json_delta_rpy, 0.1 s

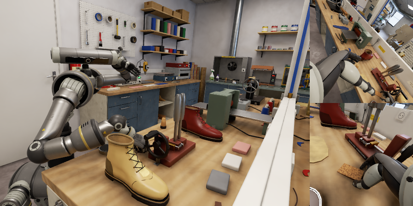R 535 -361 15, 9 40 -91, 98 -21 0, 23, tips 13 14 105, 13 63 105, 5 37 63, -8 34 56, -18 33 50. L 490 47 364, 22 -89 -39, -89 -35 30, 81, tips 13 10 103, 18 -89 104, 3 -89 105, -11 -90 102, -24 -88 86. Camera 473 -1162 441, 14 96 -23, 99 -13 5

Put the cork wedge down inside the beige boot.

{"right": {"grip": 0.07, "thumb": {"thumb_x": 1.0, "thumb_y": 8.1, "thumb_z": -1.9}, "index": {"index_x": 0.9, "index_y": -7.4, "index_z": -1.8}, "middle": {"middle_x": 0.0, "middle_y": -0.1, "middle_z": -2.1}}}
